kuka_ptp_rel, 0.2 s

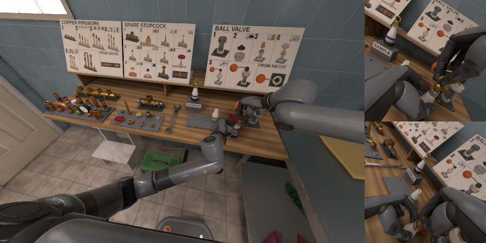R joints 91 94 -98 133 66 -38 47, 544 -197 133, 5 2 -100, 91 42 5, 0, tips 15 42 122, 24 54 125, 6 54 123, -13 40 61. L joints 25 8 -59 97 -30 -49 134, 543 -193 71, 36 -85 -38, -92 -39 0, 21, tips 17 -27 123, 25 -63 125, 6 -66 124, -13 -42 57. Torso joints 640. Camera 128 11 515, 68 9 -73, 13 -99 0

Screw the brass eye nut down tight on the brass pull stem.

R: PTP_REL {A1 1.67, A2 -3.04, A3 -2.51, A4 2.15, A5 -12.28, A6 -11.64, A7 25.63}
R: GRIP(0.6)
R: SET_ring({ring_x -0.1, ring_y 0.0, ring_z -2.7})
L: PTP_REL {A1 -0.03, A2 0.01, A3 0.00, A4 -0.03, A5 -0.04, A6 0.06, A7 0.04}
L: GRIP(6.3)
